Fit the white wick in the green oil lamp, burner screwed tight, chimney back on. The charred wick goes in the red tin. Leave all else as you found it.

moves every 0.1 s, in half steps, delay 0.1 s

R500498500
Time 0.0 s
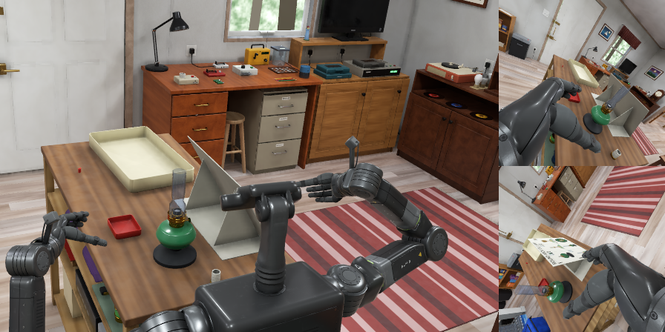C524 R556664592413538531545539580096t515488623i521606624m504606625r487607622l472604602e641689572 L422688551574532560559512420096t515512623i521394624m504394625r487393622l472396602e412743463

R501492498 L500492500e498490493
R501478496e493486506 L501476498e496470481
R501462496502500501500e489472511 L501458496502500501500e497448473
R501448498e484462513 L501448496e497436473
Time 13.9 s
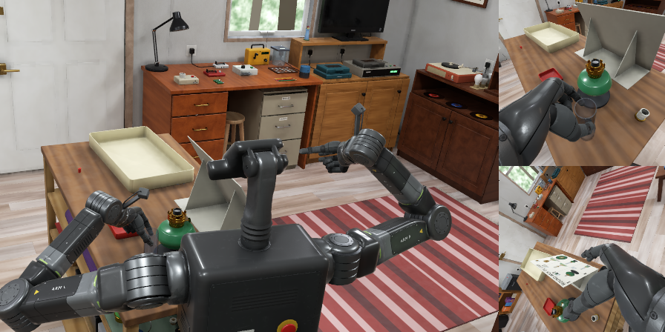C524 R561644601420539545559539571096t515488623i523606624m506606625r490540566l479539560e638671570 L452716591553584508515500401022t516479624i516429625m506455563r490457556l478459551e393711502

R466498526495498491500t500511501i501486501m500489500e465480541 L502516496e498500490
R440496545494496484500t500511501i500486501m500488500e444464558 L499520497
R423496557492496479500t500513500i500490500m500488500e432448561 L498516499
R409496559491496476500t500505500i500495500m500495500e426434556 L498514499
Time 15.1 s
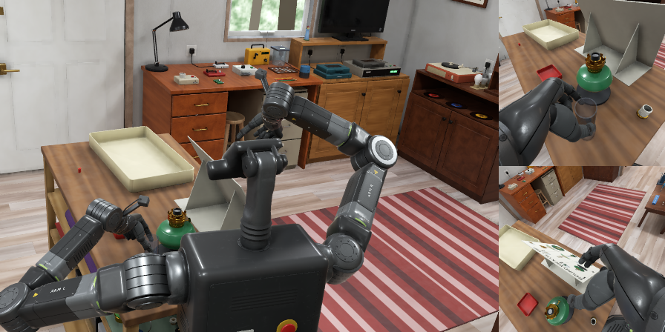C524 R514645625441575529566525571064t515508624i524587625m507587625r490540565l479539559e597635589 L452722591553584508515500401026t516482624i516426626m506455563r490457556l478459551e393712500

R400540520488494473500 Lt499507500i499492500m500502507r500502506l501502505
R409558515488494473500 L496490498m500501507
R418572511488494473500e393498499 L492482498m500500505r500501503
R429582505488494473500e403504495 L488474497m500499504r500500502l500500502
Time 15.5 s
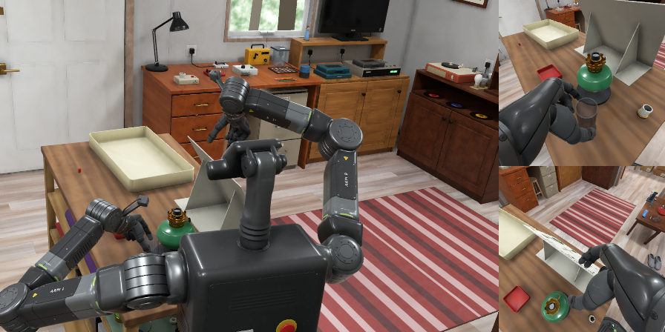C524 R494653630456588520568517571065t515507624i524587626m507587625r490540566l478539560e572628589 L452721591554584508515500401038t515490625i515417626m506457570r490459561l479461555e393712500

R438588500490494473500 L486470496r500500502
R447594495489494475500 L481460493t500499500l500500502
R453596496491494476500 L477454494r500500502l500500502
R455598497491496476500 L476456495r500500502
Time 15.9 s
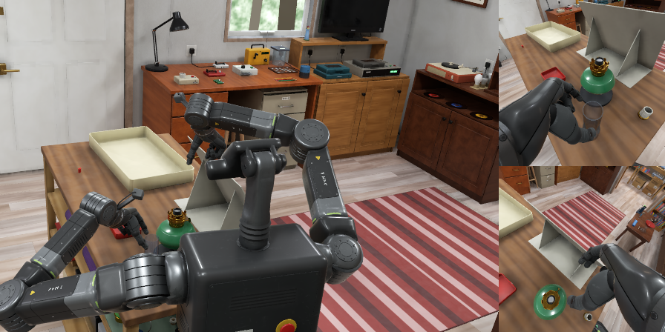C524 R481672630474596511568510573065t515507624i524587626m507587625r490540566l478539560e553632589 L448716590554584508515500401039t515490624i515417626m506456574r490459563l478461557e392709499

R456598495491496476500e416572505 L484468497r500500502l500500502
R457594493491496476500e418582502 L493482497r500500502
R459590494490496478500e420580492
R469568496494496484500e435562488
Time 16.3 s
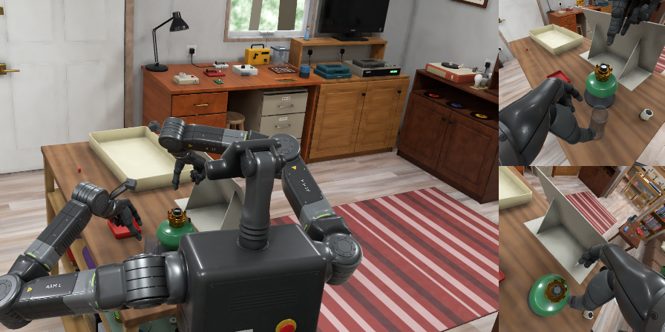C524 R472692629491600504567503575065t515507624i524587626m507587625r490540566l478539560e537645590 L444709590554584508515500401038t515490624i515417626m506456574r490459565l478461560e390706499

R480546495496498489500e458544487
R493522497498498495500e479526493
Re489508495
hold
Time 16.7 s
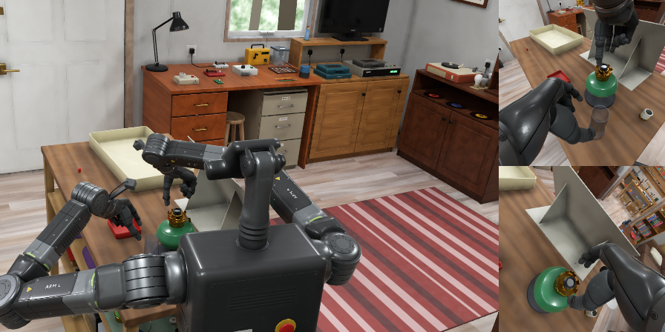C524 R467703628500600500565500576065t515507624i524587626m507587625r490540566l478539560e527655588 L444709590554584508515500401038t515490624i515417626m506456574r490459566l478461560e390706499

hold
hold
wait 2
R505496498
hold
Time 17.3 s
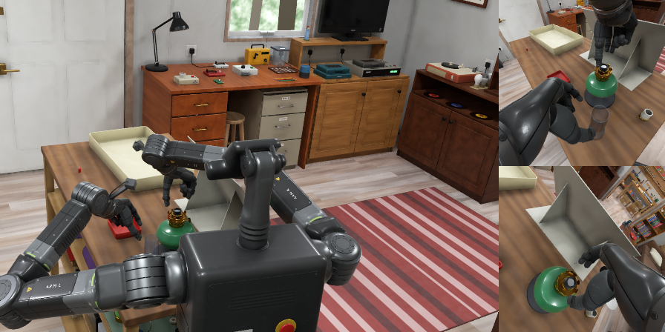C524 R467703629500600500565500576065t515507624i524587626m507587625r490540566l478539560e527655588 L444709590554584508515500401038t515490624i515417626m506456574r490459566l478461560e390706499

L505496498
hold
hold
hold
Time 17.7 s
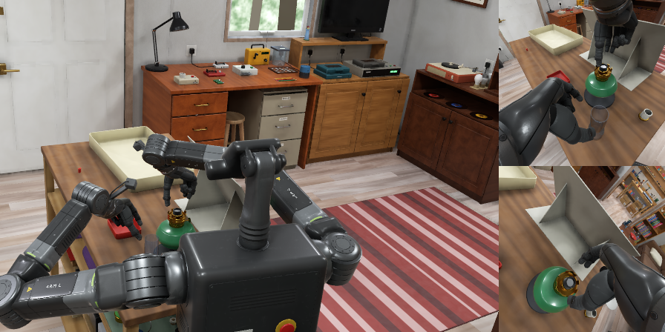C524 R467703629500600500565500576065t515507624i524587626m507587625r490540566l478539560e527655588 L444709590554584508515500401038t515490624i515417626m506456574r490459566l478461560e390706499

R502512496
R503530495
R504544495
R503548497
R503544499e498534508 Le499500497
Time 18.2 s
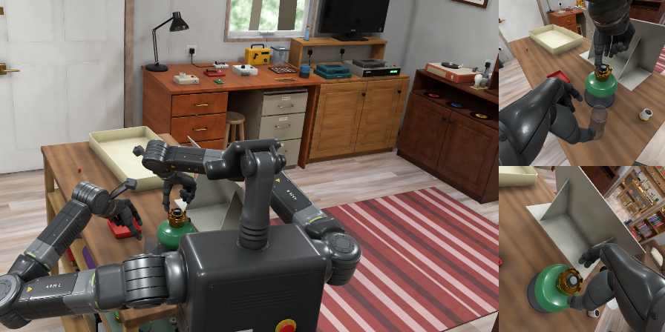C524 R467709628500600500565500576065t515507624i524587626m507587625r490540566l478539560e528657589 L444709590554584508515500401038t515490624i515417626m506456574r490459566l478461560e390706499

R501534498t500503500i500498500m500497500e499540506
R503526497t500509500i500492500m500492500
R503518497t500512500i500489500m500488500
R503510499t500501500i500501500m499500500
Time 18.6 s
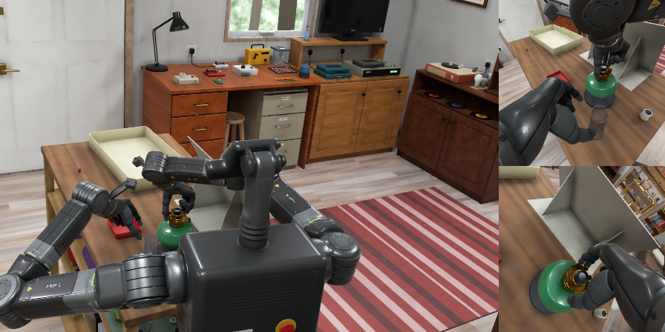C524 R467716628500600500565500576059t515510624i524585626m507584625r490540566l478539560e528664591 L444709590554584508515500401038t515490624i515417626m506456574r490459566l478461560e390705499

Rt500507499i500499499m499497499r500500499l501500499
R502502496500494500500t502522496i499493499m499491497r500500497l501500497
R503498497500486500500t503534492i499484498m500483496
R503498499500472500500t502531492r500500497
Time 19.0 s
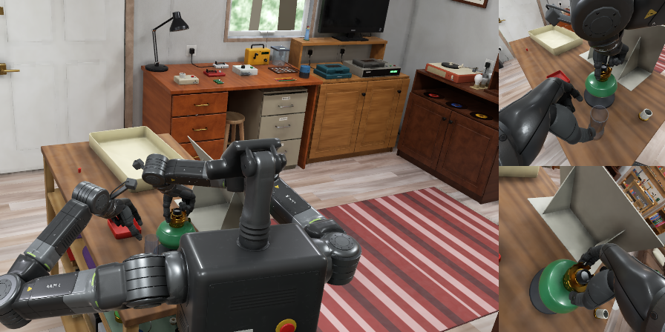C524 R467718628500600500564500577051t515515624i524582625m506582625r490540565l479539559e528665591 L444709590554584508515500401038t515490624i515417626m506456574r490459566l478461560e390706499

R503498499499456502500t501534491i499480497m500479495r500500497l501500498e542502524
R502498501501432503500l501500498e565506535 L503498499
R502498501501414503500t498534490r500500497l500500498
R501498498500410500500t498532491i499483498m501483496r500500497l500500498
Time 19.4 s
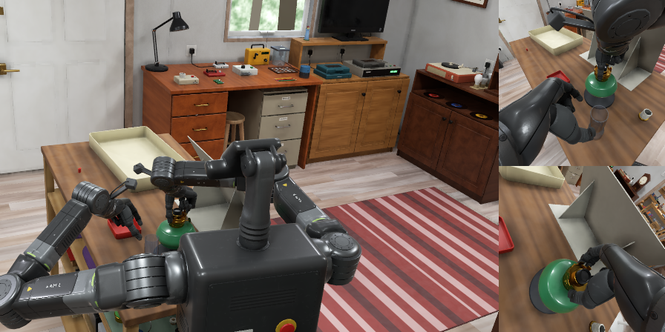C524 R467718628500600500539500592049t518516624i524580625m505580625r490540561l479539556e537665596 L444709590554584508515500401038t515490624i515417626m506456574r490459566l478461560e390705499

R501498498500414500500t498529493i499486498m501485497l500500498
R501498498500418500500t500525494i498489498m501486497r500501498l500501498
R503498499500418500500t501523496i498491499m500488498r500501498l500501498
R503498499499418502500t502520496i499492499m500489498
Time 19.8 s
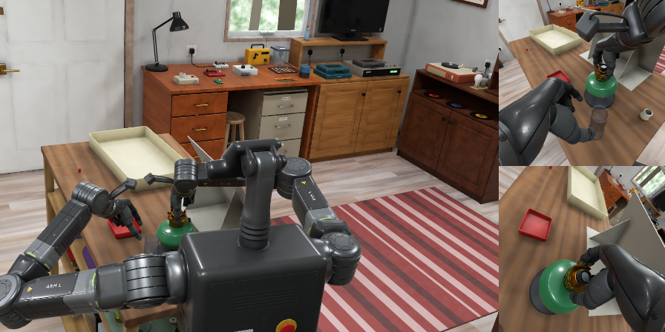C524 R467718628500600500478500598050t513515624i524579625m506581625r490540558l479540553e552664601 L444709590554584508515500401038t515490624i515417626m506456574r490459566l478461560e390706499

R503498499499420502500t502519497i499493499r500501499l500501498
R503498499501428503500
R502498501502440501500t501515498i499494500m500492499
R500498500500456500500t500505500i500498500m500497500l500500501
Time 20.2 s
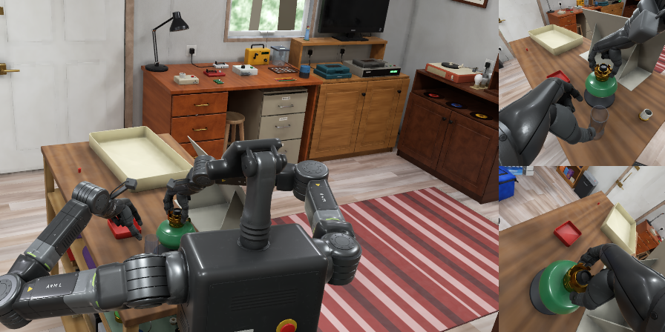C524 R467718628500600500430500571050t514514624i524579625m506580625r490541557l478541551e564667603 L444709590554584508515500401038t515490624i515417626m506456574r490459566l478461560e390706499

R500498500500472500500t499500500i500501500m500501500r500499500l500499501
R501498498499490502500t499500500i500502500m500502500
R503498499499508502500t500500499i500503500m500503500
R503498499500532500500t500499500i500503500m500503500
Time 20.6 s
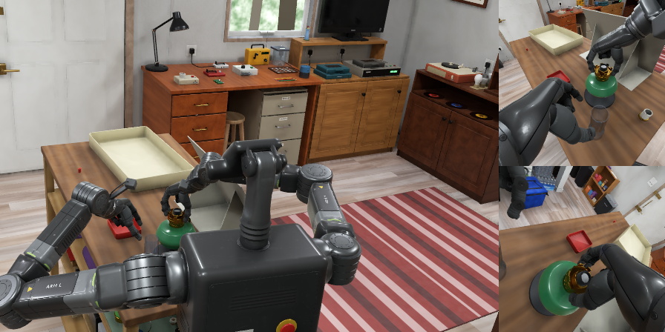C524 R467718628500600500416500554054t514511624i524580625m506581625r490540557l478540552e566669604 L444709590554584508515500401038t515490624i515417626m506456574r490459566l478461560e390706499

R503498499500556500500t500495500i500506500m500506500r500500502l501500501
R502498496500576500500t501493500r500500504
R503498497500588500500t501496500m500503500r500500507l501499505
R503496499500594500500t501499500r499501505
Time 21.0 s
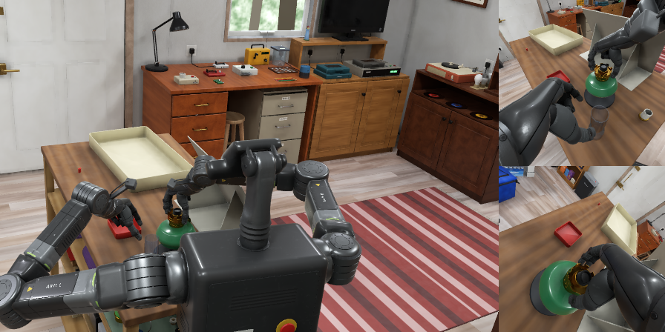C524 R467718628500600499440500580064t513507624i524586625m506587625r491540559l479540553e562666603 L444709590554584508515500401038t515490624i515417626m506456574r490459566l478461560e390706499

R502498501501596498500t501501500r500500504
R503496499501596498500r500500502l500500502
R503498497501594498500t501504500i500497500m500497500r500500502l500500503
R505498498501594498500t500506500i500495500m500495500
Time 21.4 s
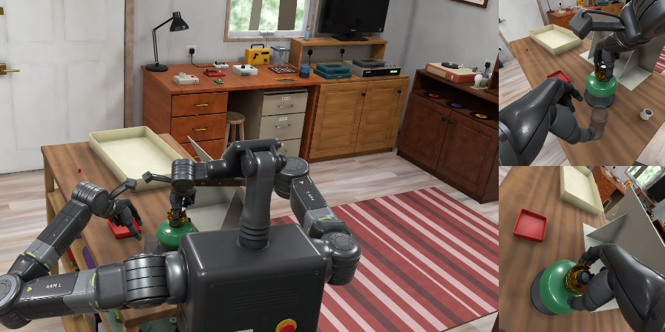C524 R467718628499600500502500600066t515506624i524587625m506587625r490540564l479539557e546663599 L444709590554584508515500401038t515490624i515417626m506456574r490459566l478461560e390706499

R503498497501590498500i500495500
R503498497500568500500t500505500i500495500m500495500
R503498497500542500500t500500501i500499500m500498500
R503498497498514499500t501508500i499496500m500495499r500500499l500500499
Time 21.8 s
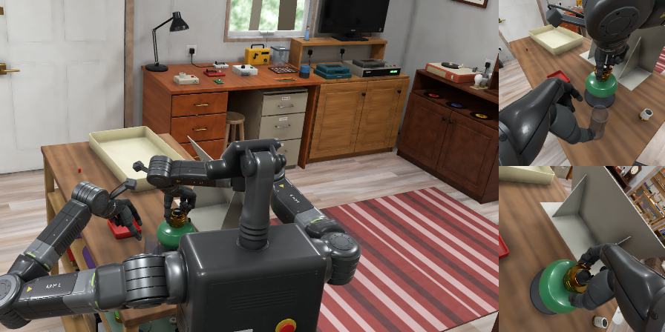C524 R467718628499600500558500581056t515512624i524582625m506583625r490540566l479539560e531665593 L444709590554584508515500401038t515490624i515417626m506456574r490459566l478461560e390706499

R503498497498490499500t501520497i499490499m500490498r500500497l500500497
R503498497500454500500t502533492i498483498m500484496l501500497e540498523
R503498499502422501500t502532492i499482498m500483496r500500497
R503498499500404500500t502530492i498481497m500482496r500500497l501501498
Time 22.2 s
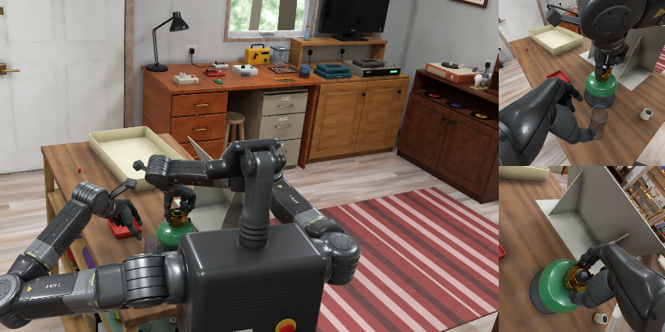C524 R467718628500600500553500585050t516516624i524581625m506582625r490540563l479539557e532665593 L444709590554584508515500401038t515490624i515417626m506456574r490459566l478461560e390706499

R503496499500402500500t501525494i499485498m500485497l501500498
R503498499500404500500t501520496i499488498m500488498r500500497l500500498
R503498499499404502500t500515498i499491499m501491499r500500497l500500498
R501498498499404502500t500511499i499494500m501494499l500500498
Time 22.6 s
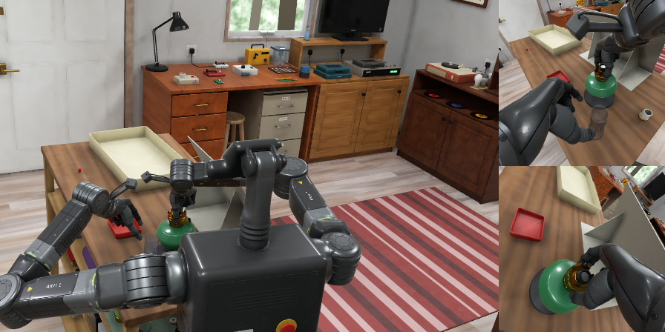C524 R467718628500600500488500599050t515515624i524580625m505580625r490540561l479540555e550663600 L444709590554584508515500401038t515490624i515417626m506456574r490459566l478461560e390706499

R501498498499404502500t500508499i499496500m501495499r500501497l500501498
R501498498500418500500t501507500i499497500m500496500r500501498
R503498499502434501500t501505500i500498500m500497500r500501500
R503496499501454503500t500502500i500499500m500499500r500500501l500500501
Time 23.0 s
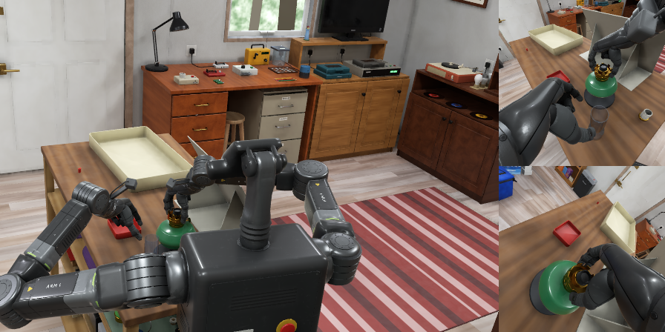C524 R467718628500600500431500572051t514513624i524579626m506580625r490541557l479540552e563666603 L444709590553584508515500401038t515490624i515417626m506456574r490459566l478461560e390706499

R503498499499472502500t500501500i500501500m500501500r500499501l500499501
R501498498500486500500t499500500m500502500
Rt500499500i500502500m500502500
Rt500498500i500503500m500503500
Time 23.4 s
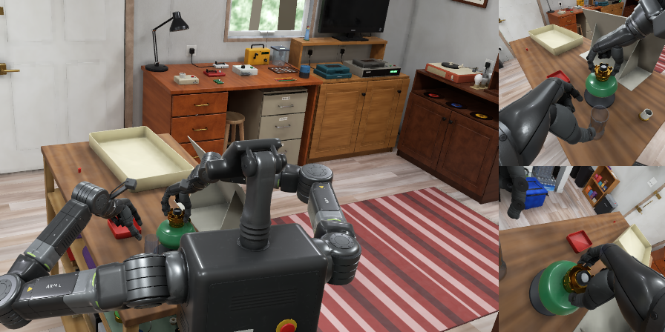C524 R467718628500600500416500554054t514511625i524580626m506582626r490540558l478540553e566668604 L444709590554584508515500401038t515490624i515417626m506456574r490459566l478461560e390706499

Rt500494500i500506500m500506500r500500501l501500501
Rm500504500r500500503l500500503
Rt501497500r500500504
R504498500500504500500r500499503l500500503
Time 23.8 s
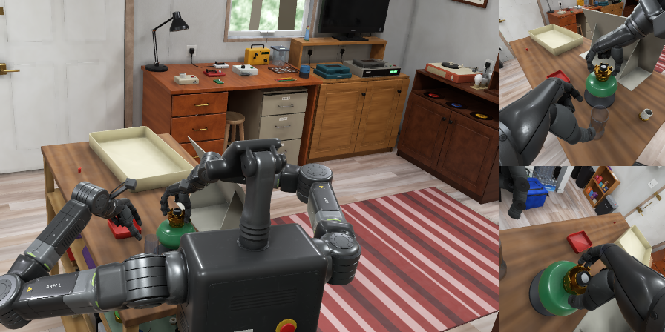C524 R467718628500600500415500553064t514507625i524585626m506587626r491540560l479540554e566668604 L444709590554584508515500401038t515490624i515417626m506456574r490459566l478461560e390706499

R505498498500506500500r500500502l500500503
R503498497500524500500t500501500r500500502l500500502
R503498499500546500500l500500502
R501498498500568500500m501500500r500500502
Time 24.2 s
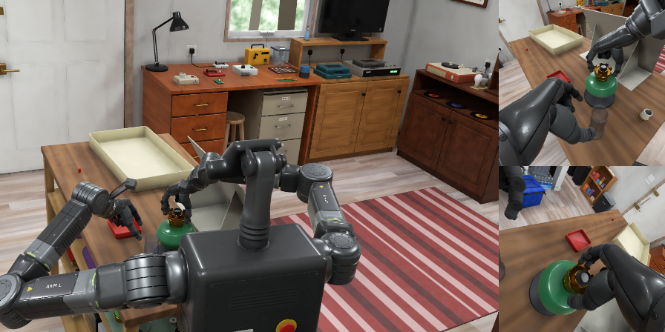C524 R467718628500600500420500560065t515506625i524586626m506587626r491540563l478540558e566668603 L444709590554584508515500401038t515490624i515417626m506456574r490459566l478461560e390706499

R503498499500584500500
R503496499500592500500r500500502
R503498499500594500500l501500501
R503496499500594500500
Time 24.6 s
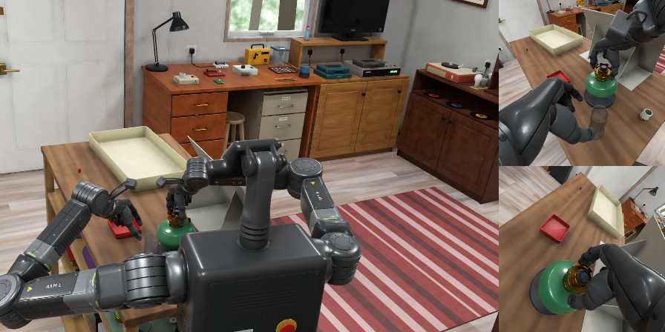C524 R467718628500600500463500593064t515507625i524586626m507587626r491540565l478539559e557664602 L444709590554584508515500401038t515490624i515417626m506456574r490459566l478461560e390706499

R503498499501596498500t500499500m500499500
R503498499501594498500t500505500i500496500m500495500
R503498497499594497500t500509500
R504498495498578499500t500504500i500496500m500495500
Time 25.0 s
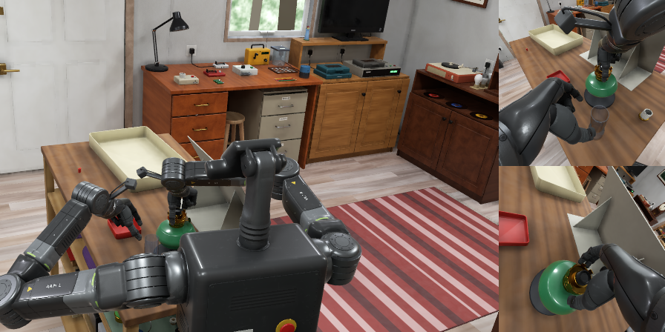C524 R467718628499600500528500596063t515507625i524586626m507585626r491540566l479539560e540663597 L444709590554584508515500401038t515490624i515417626m506456574r490459566l478461560e390706499

R503498495500552500500t500503500i500495500m500495500
R503500497500524500500t500500499i500499500m500498500
R503500497500502500500t501514498i499493499m499492498r499501498l500500498
R503498497500468500500t502528494i498487498m499486496r500500497
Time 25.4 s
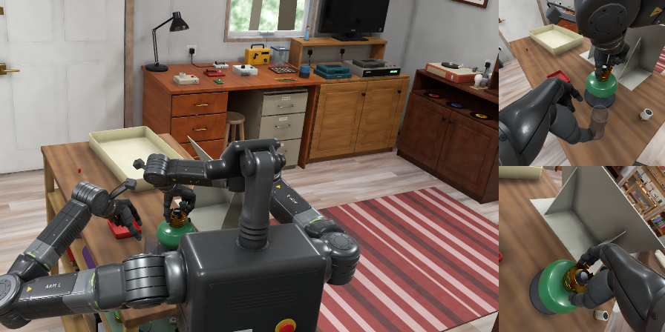C524 R467718628500600500564500577054t515512625i524582626m507582626r491540566l479539560e529665592 L444709590554584508515500401038t515490624i515417626m506456574r490459566l478461560e390706499

R503498499500432500500t503535492i498483498m499482495l500500497
R503496499500410500500t502530493i499484498m500484496r500500497e584492539
R504496500500404500500t501528494i499484498m500484496r500500497l501500498
R503498499500402500500t500523495i499487498m501487497r500500497l501501498
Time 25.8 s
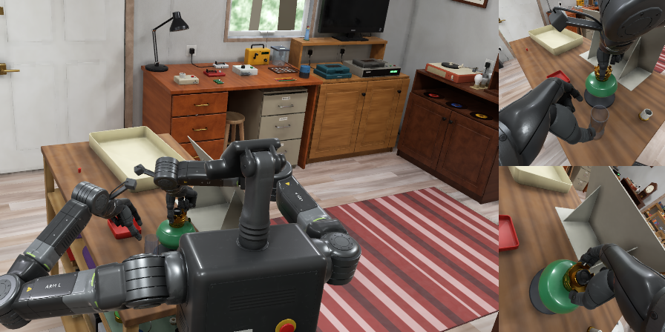C524 R467718628500600500530500596050t516515624i524580625m505580625r490540563l479540557e539664597 L444709589554584508515500401038t515490624i515417626m506456574r490459566l478461560e390706499

R503496499499402502500t500518497i499490499m501489498r500500497l501501498
R503496499499402502500t499513498i499493499m501492498r500500497l500500498
R503498497499402502500t500510499i499495500m500494499l500500498
R503498497501412503500t499507499i499496499m500495499r500501498l500500498
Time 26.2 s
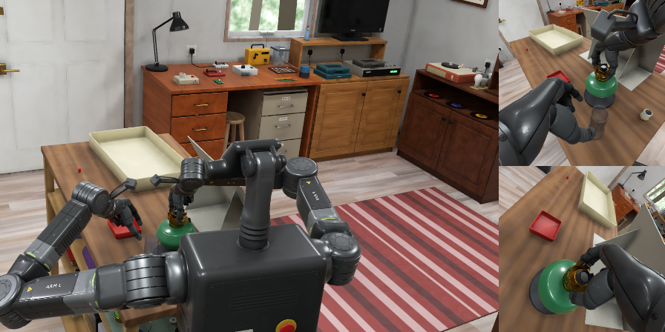C524 R467718628501600499461501592050t515514624i524580625m506580625r491540560l479540554e557664602 L444709590554584508515500401038t515490624i515417626m506456574r490459566l478461560e390706499

R503496499501428503500t500506500i499496500
R503496499499448502500t500503500i500498500m500498500
R503496499499466502500t500501500i500499500m501500500r500499501l500500501
Rt500499500i500501500m500501500r500499501
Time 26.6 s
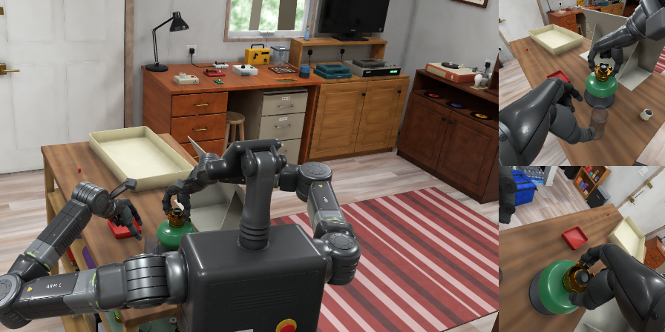C524 R467718628500600500420500560052t515513624i524581625m506581625r491541558l479540553e566668604 L444709590554584508515500401038t515490624i515417626m506456574r490459566l478461560e390706499

R503498499500500500500t500499500i500502500m500502500
R503498499500522500500t500498500i500503500m500502500
R503498499500546500500t500497500i500503500m500503500
R501498498500568500500t500494500i500504500m500504500r500500502l500499502
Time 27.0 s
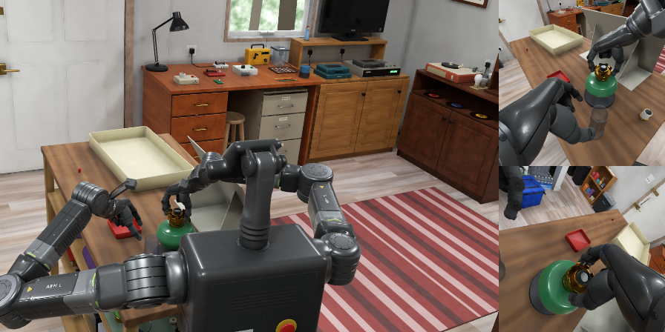C524 R468718628500600500420500559056t515512624i524583625m506583626r491540559l479540554e566668604 L444709590554584508515500401038t515490624i515417626m506456574r490459566l478461560e390706499

R501498498500584500500t500496500l501498503
R501498498500592500500r499501505
R503498499500596500500l501499503
R503496499501594498500l500500502
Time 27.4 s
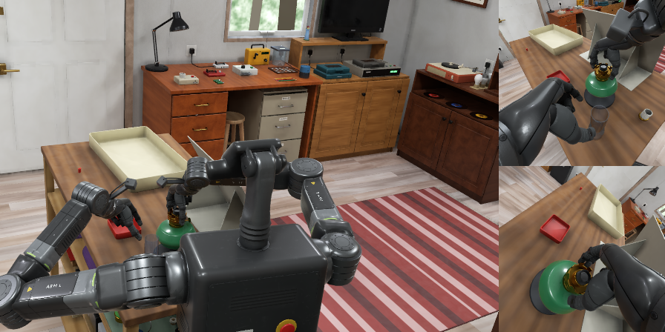C524 R467718628499600499463500593064t515507624i524586625m506586626r491540561l479539556e557664602 L444709590554584508515500401038t515490624i515417626m506456574r490459566l478461560e390706499

R503498499501596498500t500501500m500499500r500500503l500501503
R503498499501596498500t500505500i500495500m500495500
R503500499498594499500
R503498497498578499500t500505500m500495500
